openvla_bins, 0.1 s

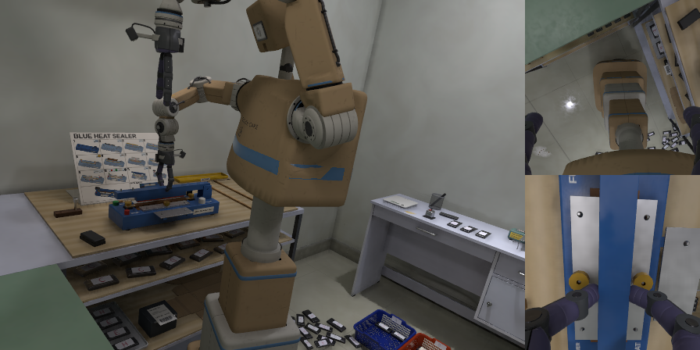R -382 46 1421, -10 96 25, 69 25 -68, 21, tips 0 -18 145, 0 20 146. L -229 -181 839, -15 96 25, -36 -29 89, 126, tips 0 75 146, 0 -74 147. Base. Camera 600, 15 -96 -25

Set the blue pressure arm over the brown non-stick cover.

129 129 130 128 128 128 13 128 128 128 128 128 128 128 128 128 128 128 128 255 128 128 128 128 128 128 128 128 128
